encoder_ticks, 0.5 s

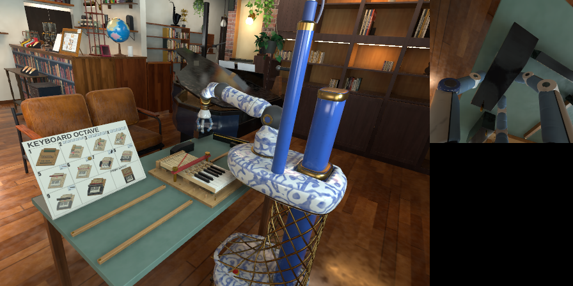R joints 4 76 -48 47 49 71 141, 651 -231 79, 0 -1 -100, -100 1 0, 54, tips 0 -39 147, 28 18 147, -28 18 146. Torso joints 575. Base. Camera -363 1015 650, 54 -75 -38, -79 -61 8
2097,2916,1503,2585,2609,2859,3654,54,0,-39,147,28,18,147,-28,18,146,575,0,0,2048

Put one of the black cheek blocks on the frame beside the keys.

2087,2866,1463,2580,2609,2925,3655,40,0,-24,143,25,9,146,-26,8,144,574,0,0,2048
